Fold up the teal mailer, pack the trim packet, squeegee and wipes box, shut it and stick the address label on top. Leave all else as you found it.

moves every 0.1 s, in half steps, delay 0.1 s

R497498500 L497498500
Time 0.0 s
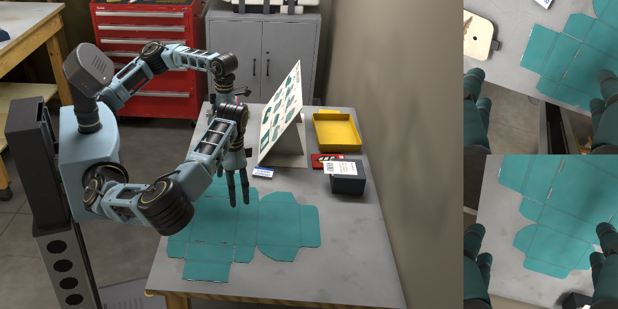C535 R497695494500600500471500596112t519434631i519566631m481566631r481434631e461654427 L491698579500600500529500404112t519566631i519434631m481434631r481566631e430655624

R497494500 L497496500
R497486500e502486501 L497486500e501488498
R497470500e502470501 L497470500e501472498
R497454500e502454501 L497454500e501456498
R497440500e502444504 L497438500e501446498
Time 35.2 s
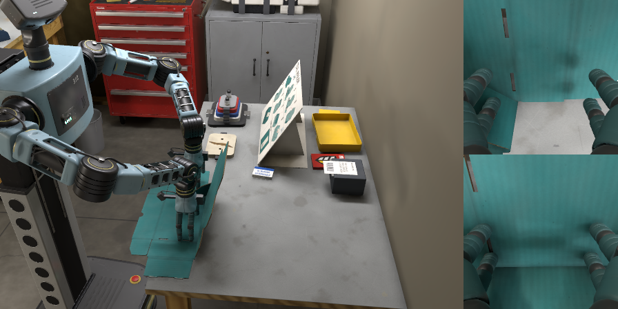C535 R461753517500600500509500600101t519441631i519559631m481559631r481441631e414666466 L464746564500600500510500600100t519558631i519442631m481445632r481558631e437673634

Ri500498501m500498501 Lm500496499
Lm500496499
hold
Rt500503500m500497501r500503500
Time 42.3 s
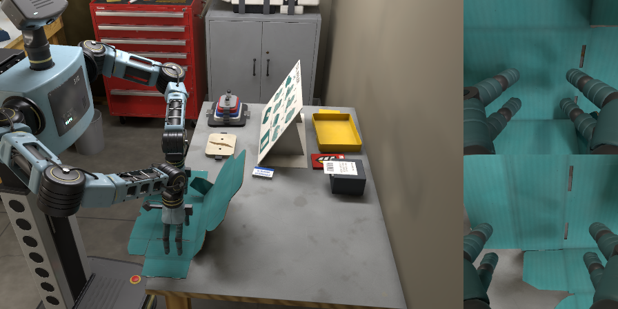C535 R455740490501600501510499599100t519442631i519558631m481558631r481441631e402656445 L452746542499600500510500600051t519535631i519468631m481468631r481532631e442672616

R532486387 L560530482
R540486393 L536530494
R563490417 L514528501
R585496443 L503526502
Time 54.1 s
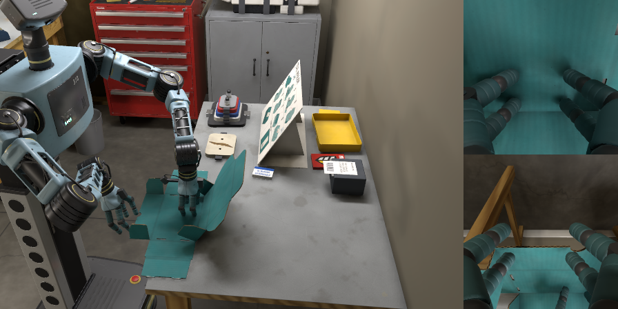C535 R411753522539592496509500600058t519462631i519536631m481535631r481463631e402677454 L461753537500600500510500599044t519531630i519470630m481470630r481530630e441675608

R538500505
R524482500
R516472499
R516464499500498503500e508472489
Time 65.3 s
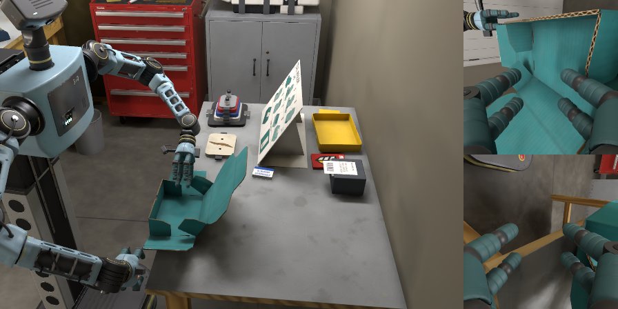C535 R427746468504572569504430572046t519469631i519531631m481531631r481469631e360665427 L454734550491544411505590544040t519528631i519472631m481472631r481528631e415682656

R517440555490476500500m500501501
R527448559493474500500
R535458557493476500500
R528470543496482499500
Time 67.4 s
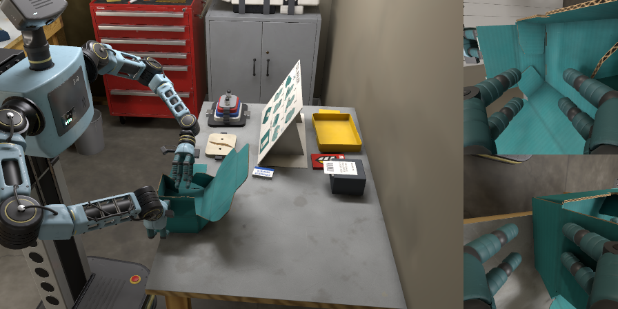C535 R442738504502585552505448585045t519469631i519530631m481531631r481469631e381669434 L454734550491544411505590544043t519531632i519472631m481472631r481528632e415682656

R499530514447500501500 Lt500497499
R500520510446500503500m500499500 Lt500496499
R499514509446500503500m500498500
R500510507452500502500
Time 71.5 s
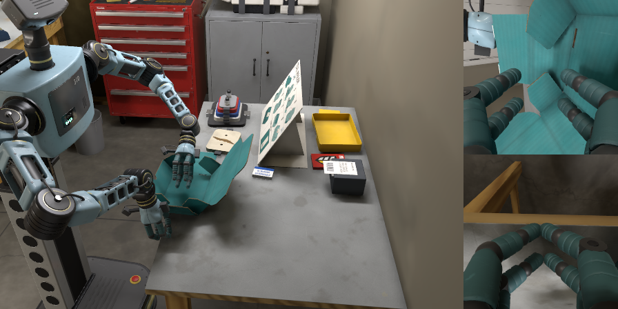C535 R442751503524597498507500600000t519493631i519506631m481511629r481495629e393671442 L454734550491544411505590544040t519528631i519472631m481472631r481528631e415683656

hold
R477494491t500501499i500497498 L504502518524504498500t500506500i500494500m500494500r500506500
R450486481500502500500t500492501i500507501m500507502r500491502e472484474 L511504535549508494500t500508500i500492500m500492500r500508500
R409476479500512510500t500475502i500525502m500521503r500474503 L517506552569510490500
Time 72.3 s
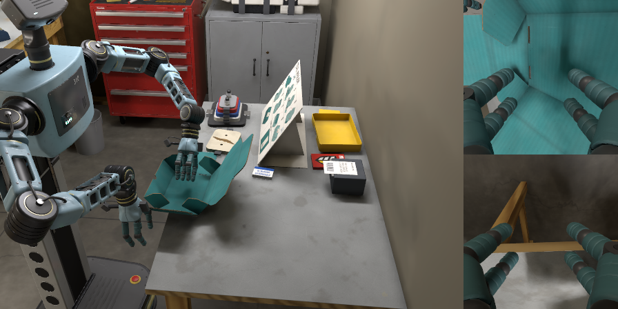C535 R424745500515599498514500599063t519460632i519539632m481538632r481462632e385668436 L457738560490579440513561578055t519536631i519464631m481464631r481535631e422673655

R450464528501492516500 L530544537582500485500
R472468542i500501500 L530550534582500485500
R490470555501496506500t500501500i500499500 L527550532579500486500e558504406
R503472561 L519546521560500489500e544504423
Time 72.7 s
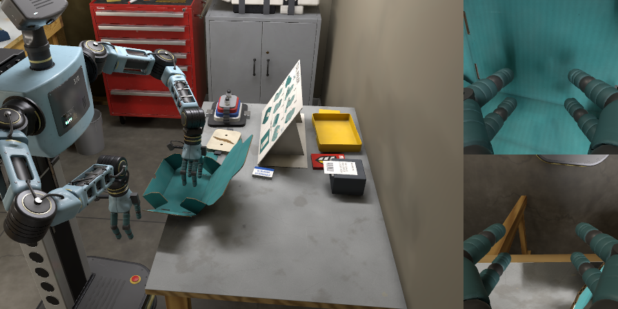C535 R417740505507600499511501599072t519456631i519544631m481543631r481457631e385667435 L462745567496598479517521596055t519536631i519464631m481464631r481536631e431671646

R509474566 L509540511
R511474567 L501536506
R510474569e560502551 L498530503
R510474569e557502554 L496524502
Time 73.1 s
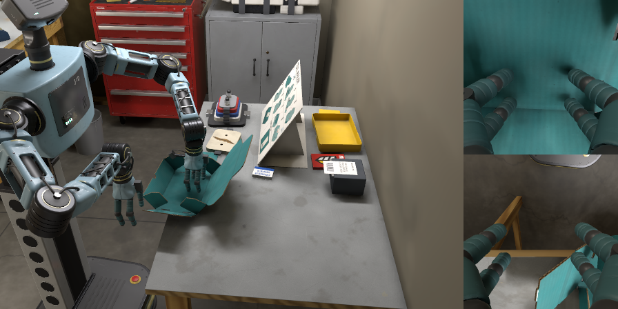C535 R418736515507600499510500599070t519457631i519543631m481543631r481457631e394669442 L464752569500600500517501599055t519536631i519464631m481464631r481536631e436672637

R510476564 L497516500
R508482547 L497514498
L497514493500500500500
L497514483r500500501
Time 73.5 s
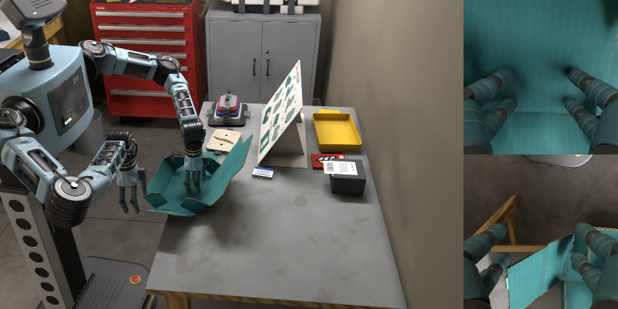C535 R419732524507600499510501599070t519457631i519543631m481543631r481457631e402669450 L464753569500600500517500599056t519536631i519465631m481465631r481536631e436673636

L496514472500498500500
L495514459t500498501i500497501m500497501
L494514446500496500500m500495501
L491514437499496502500t500497501i500494501m500494501r500494500
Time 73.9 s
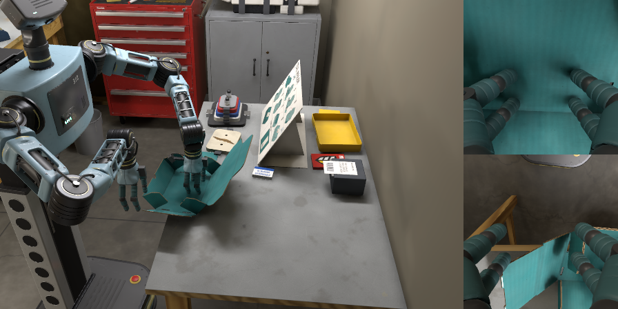C535 R420732525507600499510500599070t519457631i519543631m481543631r481457631e403670451 L464753566501600500516500599055t519539631i519468630m481468630r481541631e437674633

L490514431499496502500t500498500i500496501m500496501r500498500
L490514429499496502500t500494499i500503500m500503500r500493499
L490514429497496500500t500488498i500511498m500510498r500486498
L490514429498496499500t500485498i500514497m500513497r500479497
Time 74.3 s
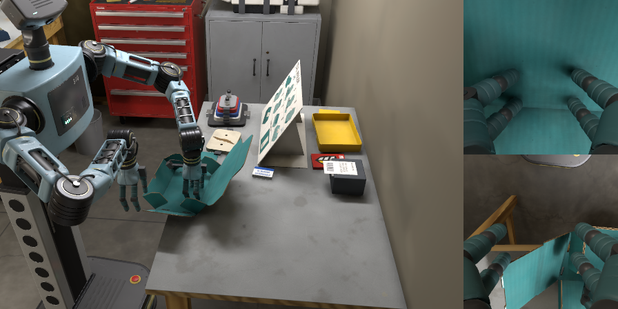C535 R420732525507600499510500599070t519457631i519543631m481543631r481457631e403670451 L463753556500600501514499599049t519538631i519472630m481473630r481539631e439675625

L489514430497496500500t500489499i500504499m500504499r500483498
L491512434497496500500t500495500i500496501m500497501r500489499
L491512441t500499501i500491502m500492502r500498501
L493512458t500500501i500490502m500490502r500504501
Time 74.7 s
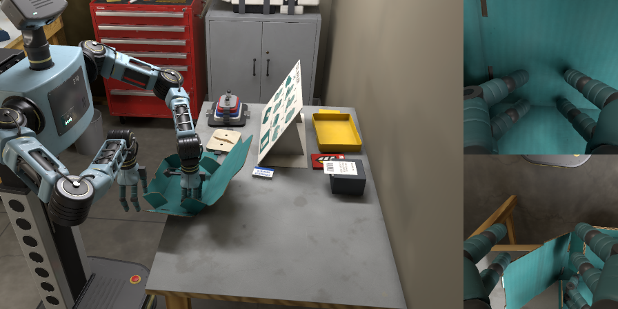C535 R420732525507600499510500599070t519457631i519543631m481543631r481457631e403670451 L462753546500600502511498599036t519532630i519480628m481480628r481526629e440677616

L493512475t500500501i500490503m500489503r500505502
Lt500500501i500491502m500490502r500505501
Lt500500501i500492502m500491502r500504501
Li500491502
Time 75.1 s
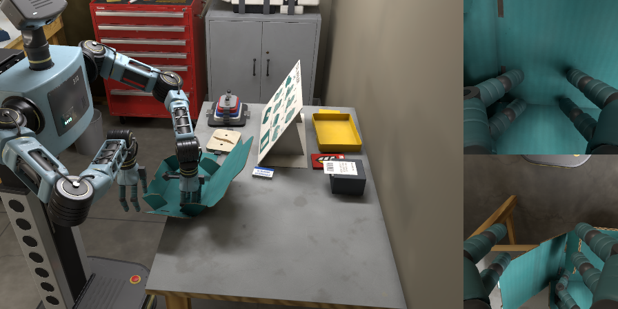C535 R420732525507600499510500599070t519457631i519543631m481543631r481457631e403670451 L462753542501600501511499599043t519534631i519475629m481475629r481530630e440678612

Lm500491501r500504500
L497514498497498500500t500501500
Li500492501
R501500498
R503502500
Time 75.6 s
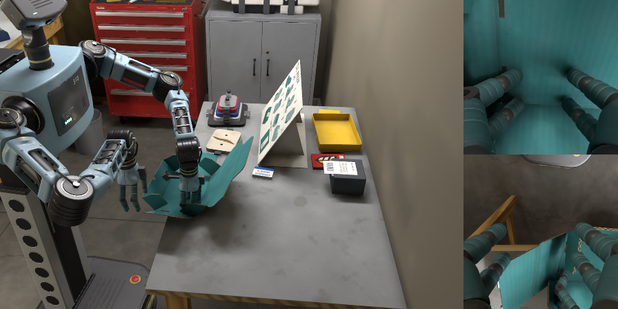C535 R420732525507600499510500599070t519457631i519543631m481543631r481457631e403670451 L462753542500600501511499599045t518535630i519474630m481473630r481532630e440678612

Lr500502501
hold
hold
R499496509498472503500t500506500i500494500m500494500r500506500 L497502500
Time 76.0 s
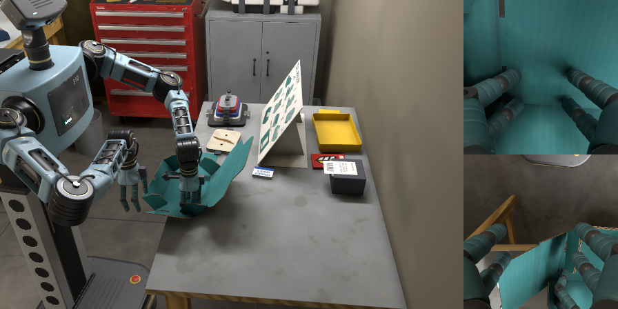C535 R420732525507600499510500599070t519457631i519543631m481543631r481457631e403670451 L462753542500600501511499599046t518535630i519472630m481473629r481533630e440678612

R498492520498446506500t500512500i500488500m500488500r500512500 L498492506e505488511
R496488529499424509500t500512500i500488500m500488500r500512500 L499484522i500493501m500493501e505486524
R494488535499414509500t500507500i500493500m500493500r500507500 L500476544
R496490539499412509500t500509499i500486498m500486498r500514498 L499478576499506502500i500497501m500496501r500502500
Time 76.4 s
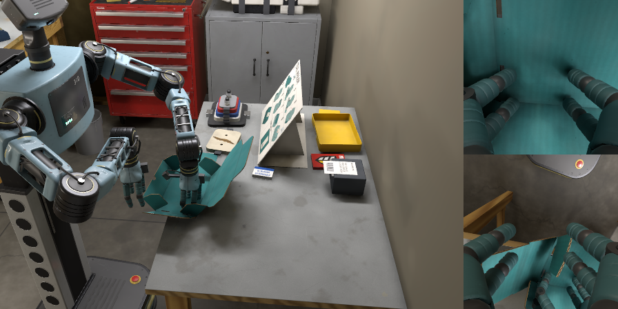C535 R420731528504600500482501598049t519468631i519533631m481533631r481467631e405668453 L462752543500600500510500599053t518536631i519467631m481467630r481534631e440677613

R500494544498410506500t500503500i500496500m500496500r500504500 L501486604500512500500r500502500
R508496550499410504500t500511498i500483496m500483496r500517496 L501494624500516500500
R512500555499410502500t500499501i500502501m500502501r500498501 L501500624500516500500
R515502558500410500500r500497501 L499510593500512500500
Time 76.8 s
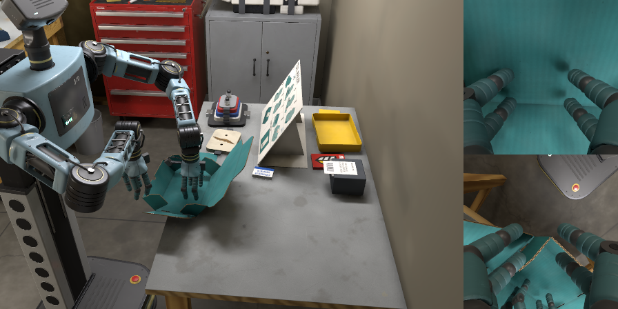C535 R420730535500600500438500578030t519476630i519522630m481522630r481478630e410666459 L463750559501600500516500599055t518536631i519464631m481464631r481535631e439674627

R515504558500410500500 L500518552
R516504556501412498500t500498500 L498522520502504501500
R516508556501418498500 L498522503
R517522562501440498500
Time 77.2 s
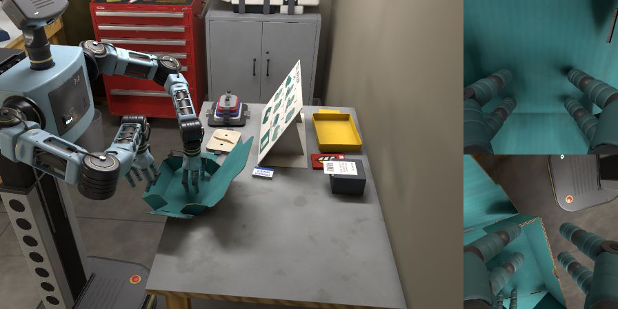C535 R423731544500600499408500540040t519472631i519528631m481528631r481472631e415665468 L463752569500600500521500598055t518536631i519464631m481464631r481536631e436673636

R516534566 L498508499
R512532551 Li500499500
hold
Lt500501500
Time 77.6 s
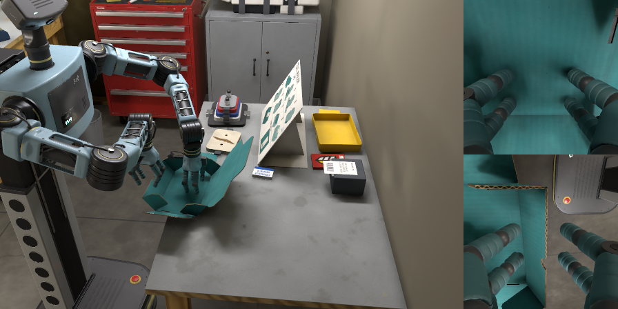C535 R426735553500600499402500520040t519472631i519528631m481528631r481472631e418667478 L463753569500600500521500598055t518535631i519464631m481464631r481536631e436674636

hold
hold
R499520494t500505500i500494500m500494500r500505500 L497510500t500501501i500499500
R499538492 L496512499
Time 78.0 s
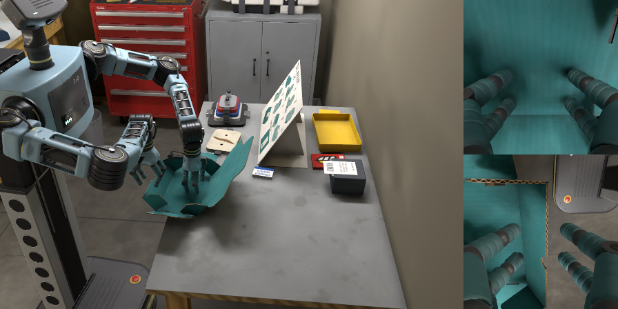C535 R426736554501600500402501520040t519472631i519528631m481528631r481472631e418667479 L463753569500600500521500598055t518536631i519464631m481464631r481536631e436674636

R503550490t500505500r500505500e496514499
R506546492t500505500i500494500m500494500r500505500
R512534494t500505500i500494500m500494500r500505500 Lt500501500
R516520495t500505500i500494500m500494500r500505500 Li500498500
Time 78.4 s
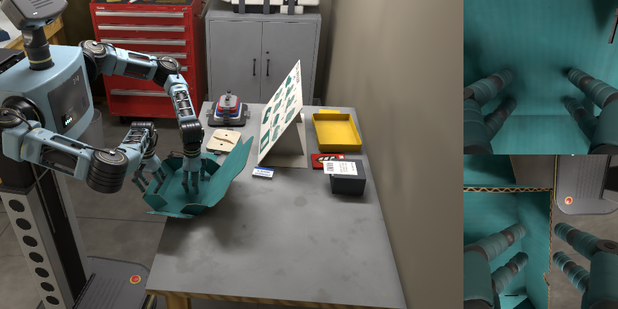C535 R426743553500600500402501520026t519479631i519521631m481521631r481478631e417669479 L463753568500600500521500598055t518536631i519465631m481464631r481536631e436674636

R522508494t500505500i500494500m500494500r500505500
R524500495t500505500i500494500m500499500r500505500
R524496495t500505500i500494500r500505500 Lt500502501i500498501
R524494495t500505500i500500499r500505500
